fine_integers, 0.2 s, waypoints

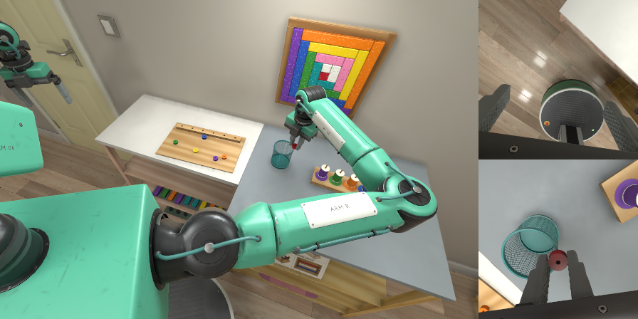R 452 -594 142, 1 0 -100, -83 -55 -1, 21. L 637 238 296, 0 0 -100, 0 -100 0, 110. Base. Camera -77 -271 753, 62 -13 -77, -17 -98 2
45151,-59411,14180,-27584,14855,-110,2122,63688,23755,29606,-31413,-6,31,11000,0,0,0

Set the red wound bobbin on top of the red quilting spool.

42135,-63937,14254,-27233,15585,-107,1734,63680,23745,29604,-31417,-7,16,11000,3,2,2
